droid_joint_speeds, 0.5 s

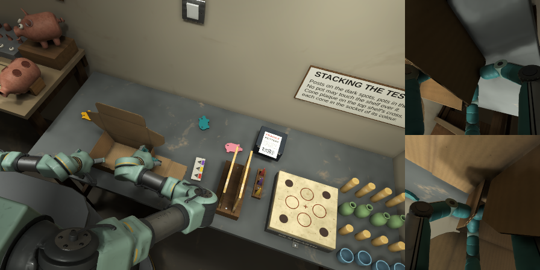R joints 47 35 -89 112 37 -92 24, 495 -137 45, 62 0 -78, 0 100 0, 0, tips 0 -11 131, 4 4 131, -6 5 131. L joints 33 24 -77 117 49 -123 115, 414 86 34, 51 9 -85, -86 11 -50, 27, tips 0 20 133, 24 -14 133, -14 -8 134. Torso joints 438. Base. Camera 34 -431 1034, 54 10 -84, 26 -96 6

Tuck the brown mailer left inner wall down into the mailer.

[0.00, 0.00, 0.00, 0.00, 0.00, 0.00, 0.00, 1.00, 0.000, 0.000, 0.000, 0.000, 0.000, 0.000, 0.000, 0.000, 0.000, -0.01, 0.00, 0.01, 0.01, 0.00, -0.03, 0.02, 0.98, 0.000, -0.026, -0.015, -0.030, 0.018, -0.022, 0.027, 0.014, -0.025, 0.000, 0.000, 0.000, 0.000]
